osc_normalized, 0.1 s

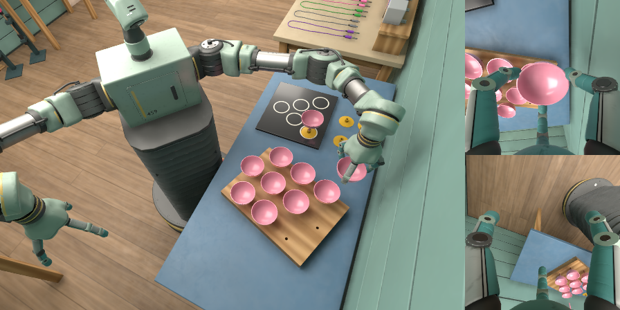R 437 -329 289, 0 0 -100, -57 82 0, 142, tips 0 -82 147, 71 41 147, -71 41 147. L 554 454 214, 0 0 -100, 49 87 0, 76, tips 0 46 146, 40 -23 146, -40 -23 146. Base. Camera 808 15 952, -52 15 -84, 39 92 -8

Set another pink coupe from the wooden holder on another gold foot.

[0.000, 0.000, 0.000, 0.000, 0.000, 0.000, -1.00, 0.000, 0.000, 0.000, 0.000, 0.000, 0.000, 0.000, 0.000, 0.000, -0.075, 0.124, -0.024, 0.001, 0.005, 0.052, 0.13, 0.000, 0.000, 0.000, 0.000, 0.000, 0.000, 0.000, 0.000, 0.000, 0.000, 0.000, 0.000]
